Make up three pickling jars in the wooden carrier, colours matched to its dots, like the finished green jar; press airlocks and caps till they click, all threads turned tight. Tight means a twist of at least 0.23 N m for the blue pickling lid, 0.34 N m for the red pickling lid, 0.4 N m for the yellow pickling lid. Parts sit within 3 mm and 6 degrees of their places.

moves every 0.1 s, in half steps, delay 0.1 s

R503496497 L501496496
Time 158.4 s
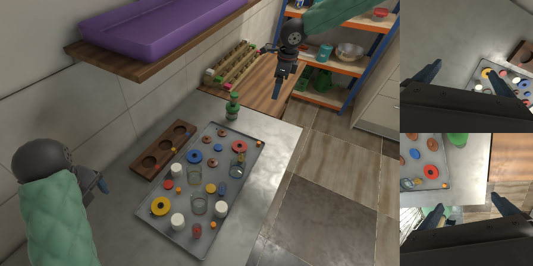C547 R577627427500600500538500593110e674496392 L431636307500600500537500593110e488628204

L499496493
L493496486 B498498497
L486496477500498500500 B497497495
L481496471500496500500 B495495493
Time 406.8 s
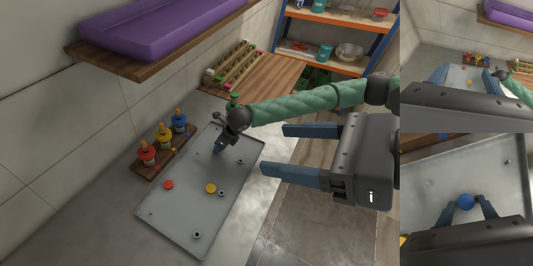C547 R520682398472594518553500585056e660611406 L529564302428547550556499583075e497491182

R501494496502500501474
hold
hold
hold
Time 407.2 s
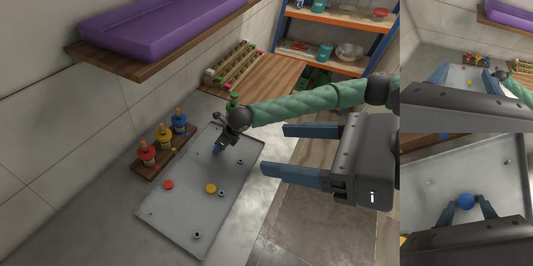C547 R520682398472594518553500585044e660611406 L529564302428547550556499583075e497491182

hold
hold
R501496498500500500492
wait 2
R499488497500500500490
R496476494
R482464480
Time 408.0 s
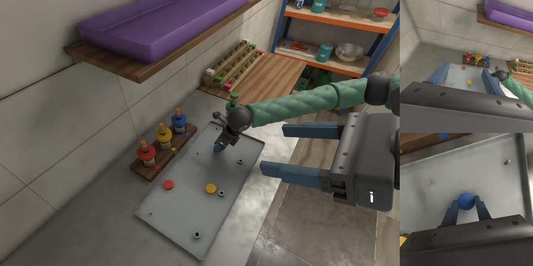C547 R520681398472594518553500585038e660611406 L529564302428547550556499583075e497491182

R464458466
R444454452e427496488
R431450446
R424446443
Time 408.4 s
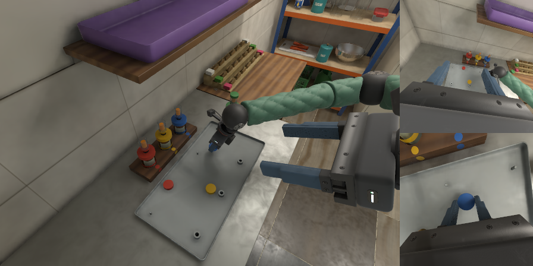C547 R513673392472594518553500585038e652610405 L529564302427547550556499583075e497492182

R424446448
R420442457
R419440472e407482474
R422436490
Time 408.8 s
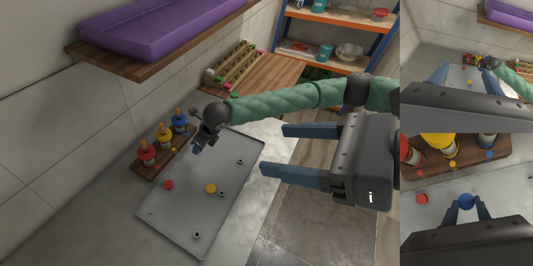C547 R496662382472594518553500585038e635608401 L529564302428547550556499583075e497491183

R428432514
R440432543
R457440569
R477450585
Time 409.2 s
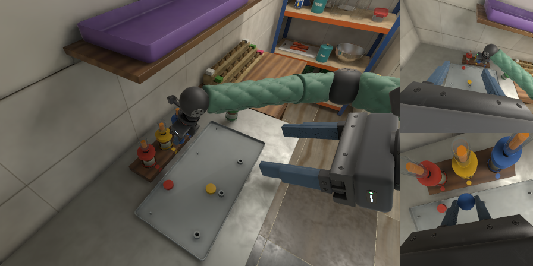C547 R480649385472594518553500585038e621602397 L529564302428547550556499583075e497491183

R489458592e483472500
R499464599e488474502
R505472599e489480500
R507484585e493490497
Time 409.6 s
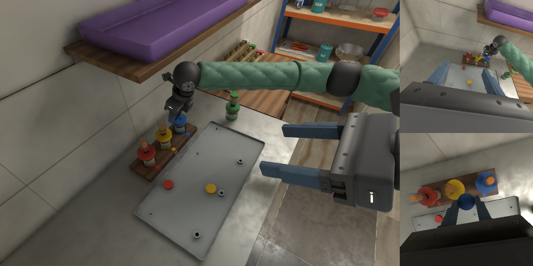C547 R476640405472594518553500585038e619595399 L529564302428547550556499583075e497491183

R507492568e487496495
R507502542e486502492
R503506519
R501506503
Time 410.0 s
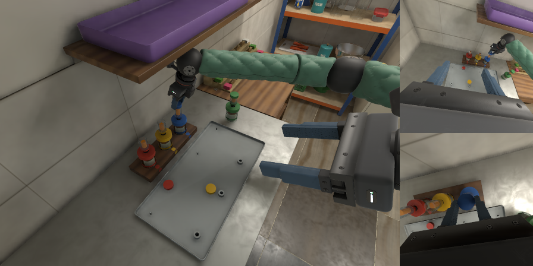C547 R478639420472594518553500585038e620593400 L529564302427547550556499583075e497491183

hold
hold
hold
hold
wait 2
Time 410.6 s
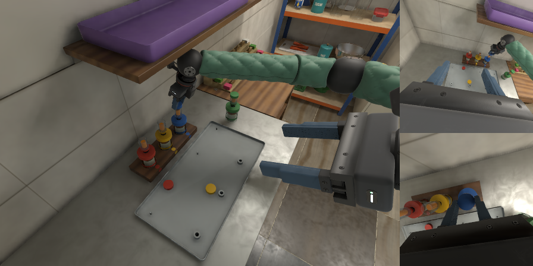C547 R478640421472594518553500585038e620593400 L529564302428547550556499583075e497491183

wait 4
R501498496
R501500496
R501502496
R500504496
R500504496
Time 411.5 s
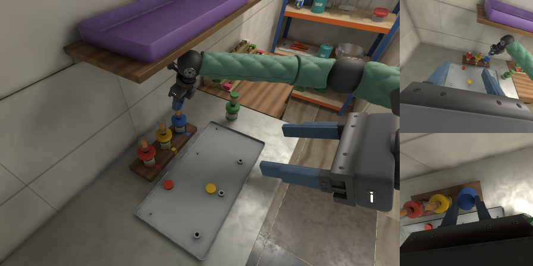C547 R478641421472594518553500585038e620594400 L529564302428547550556499583075e497491183

hold
R501498498
hold
hold
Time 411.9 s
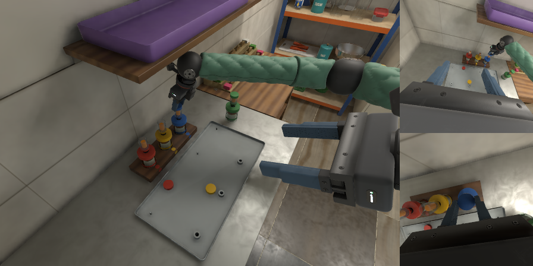C547 R477642421472594518553500585038e620594399 L529564302428547550556499583075e497491183

hold
R501502496
R501508498
R499514497
R498518499
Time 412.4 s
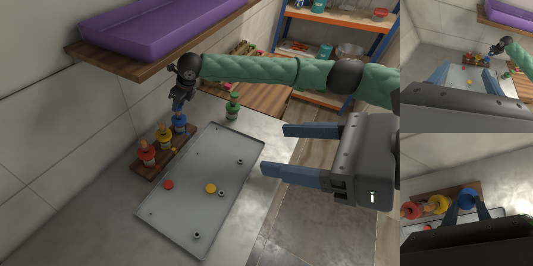C547 R477643421471594518553500585038e620595399 L529564302427547550556499583075e497491183

R498526499
R498530499
R498530499
hold
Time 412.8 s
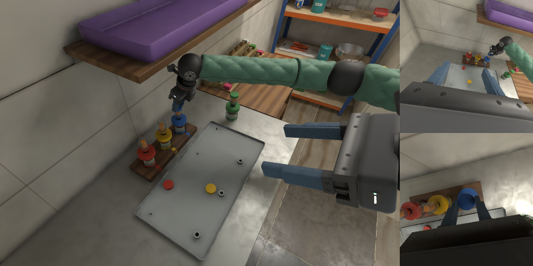C547 R477644421471594519553500585038e620595399 L530564301427547550557499582075e496491183

hold
R500530500
R500528500
R501518498
R503508497
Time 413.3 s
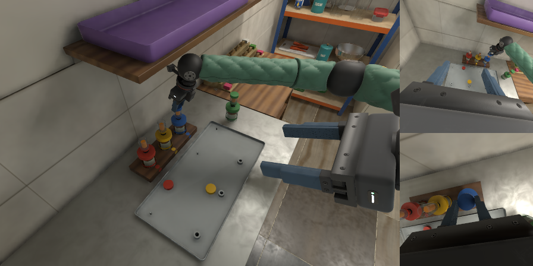C547 R477644421470594519553500585037e619596398 L529564302427547550556499583075e496492183

R503496497
R504488495
R505486493
hold
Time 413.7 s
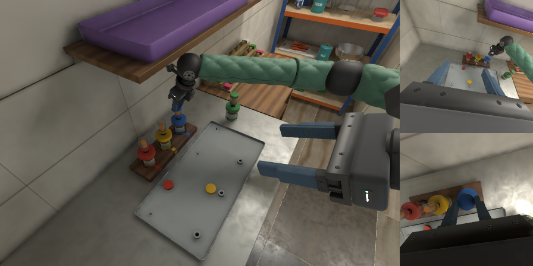C547 R477644421472594518553500585037e620595399 L528564302428548550556499583075e497492183

R504486495
hold
hold
hold
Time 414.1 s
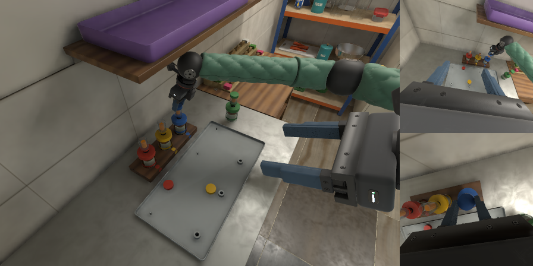C547 R478642421471594518553500585037e620595399 L529564302427547550557499582075e497491183

hold
R499494497
R499494497
R499496497
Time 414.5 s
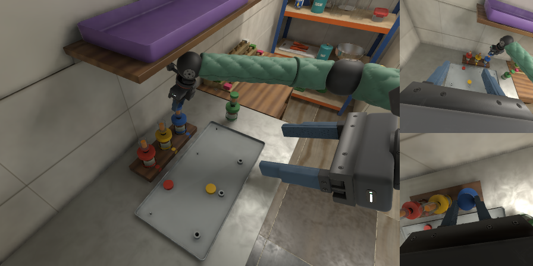C547 R477643421472594518553500585037e620595399 L529564302428547550556499583075e497491183

R501500496
R501502496
R501502496500500500513
hold
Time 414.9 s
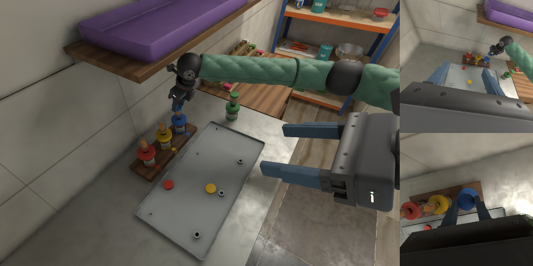C547 R477644421472594518553500585037e620595399 L529564302428547550556499583075e497491183

hold
hold
R501496498
R501488496
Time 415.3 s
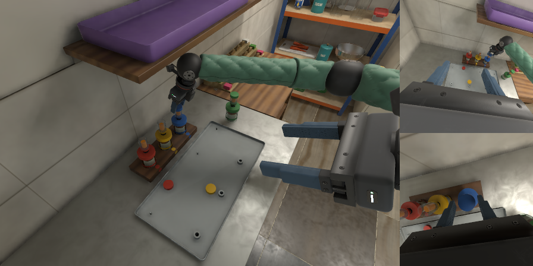C547 R477644421472594518553500585050e620595399 L529564302428547550556499583075e497491183

R508478490
R524476473e507494505
R541484452
R554496429
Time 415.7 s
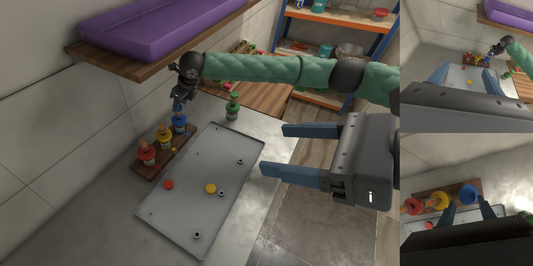C547 R480641417472594518553500585050e622594400 L529564302428547550557499582075e497491183

R558508409500500500503
R550518402
R540528395500500500500e514526497
R522534392e496528490
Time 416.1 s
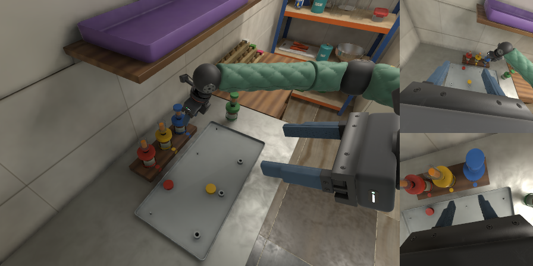C547 R492643399471594518553500585053e633598404 L529564302427547550556499583075e497491183

R505538392e477530482
R486540395
R469542401
R455544409500500500503
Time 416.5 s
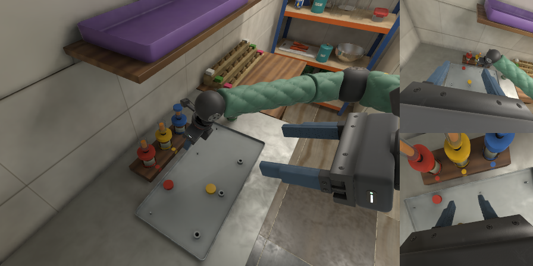C547 R491652377471594518553500585053e631603401 L529564302428547550556499583075e497491182

R445546416e422532452
R438548423e420528446
R432550432e420530442
R442552446e432530445
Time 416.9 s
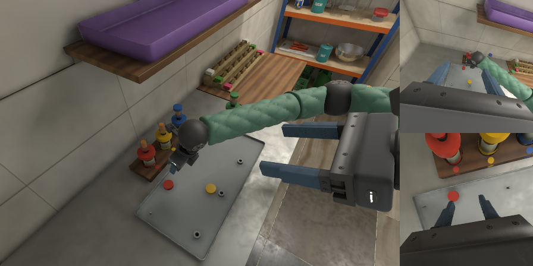C547 R479663359471594518553500585056e616610392 L529564302428547550556499583075e497491183

R457552461e448532451
R480540481e471522469
R494530493499500502500
R502514501
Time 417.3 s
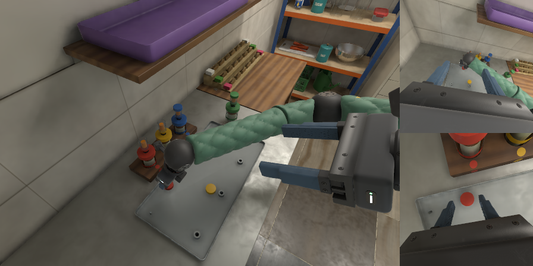C547 R471674353471594518553500585056e607615383 L529564302428547550557499582075e497491183

hold
hold
hold
hold
R501496498
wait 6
R503498499
hold
hold
